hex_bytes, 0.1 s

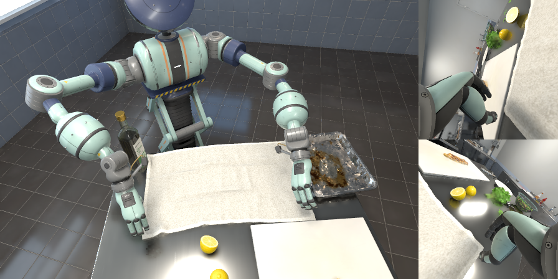R -255 770 382, -3 100 -2, 41 -1 -91, 34, tips 15 22 124, 21 71 125, 4 71 125, -12 71 122. L 290 769 441, 45 78 -43, 45 21 87, 34, tips 15 -22 124, 21 -72 125, 4 -72 125, -12 -72 122. Camera 842, -4 72 69, 100 5 0

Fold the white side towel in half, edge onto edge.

80F82B8567FA7E7899A5B80080080080080080080080080080080080080D7F685881578A893A45800800800800800800800800800800800800
